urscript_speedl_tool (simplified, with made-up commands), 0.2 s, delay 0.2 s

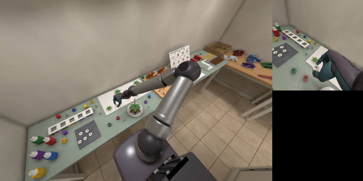R -164 684 432, -24 93 -28, -76 0 65, 10, tips 15 29 124, 15 64 125, 6 45 63, -10 43 56, -22 42 51. Base. Camera 889, 0 76 65, 100 0 0

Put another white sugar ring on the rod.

speedl(in_tool([-0.167, -0.100, -0.138, -0.07, 0.00, 0.17]), a=5)
rq_move(255)
set_thumb([0.000, 0.000, 0.000])
set_index([0.000, 0.000, 0.000])
set_middle([0.000, 0.000, 0.000])
set_ring([0.000, 0.000, 0.000])
set_little([0.000, 0.000, 0.000])
set_base([0.000, 0.000, 0.00])
